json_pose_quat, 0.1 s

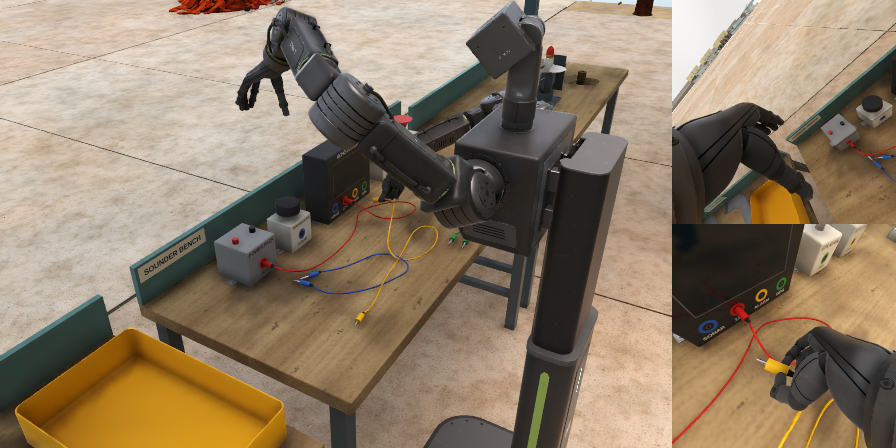R 519 -264 86, 21 47 -86, 34 -86 -39, 4, tips 15 27 90, 15 49 91, 5 38 53, -9 36 47, -18 35 43. L 528 209 536, 0 0 -100, -100 0 0, 81, tips 13 10 103, 18 -89 104, 3 -90 105, -11 -90 102, -24 -88 86. Base. Camera -293 1161 973, 49 -71 -50, -83 -55 -3
{"right": {"position": [0.519, -0.264, 0.086], "rotation": [0.224, -0.953, -0.143, -0.145], "gripper": 0.004, "thumb": [0.015, 0.027, 0.090], "index": [0.015, 0.049, 0.091], "middle": [0.005, 0.038, 0.053], "ring": [-0.009, 0.036, 0.047], "little": [-0.018, 0.035, 0.043]}, "left": {"position": [0.528, 0.209, 0.536], "rotation": [0.000, -0.707, 0.707, 0.002], "gripper": 0.081, "thumb": [0.013, 0.010, 0.103], "index": [0.018, -0.089, 0.104], "middle": [0.003, -0.090, 0.105], "ring": [-0.011, -0.090, 0.102], "little": [-0.024, -0.088, 0.086]}, "base": [0.000, 0.000, 0.000]}

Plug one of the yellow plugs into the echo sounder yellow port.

{"right": {"position": [0.519, -0.262, 0.086], "rotation": [0.223, -0.953, -0.143, -0.145], "gripper": 0.000, "thumb": [0.016, 0.035, 0.087], "index": [0.017, 0.040, 0.087], "little": [-0.018, 0.034, 0.043]}, "left": {"position": [0.528, 0.211, 0.536], "rotation": [0.000, -0.707, 0.707, 0.001]}}
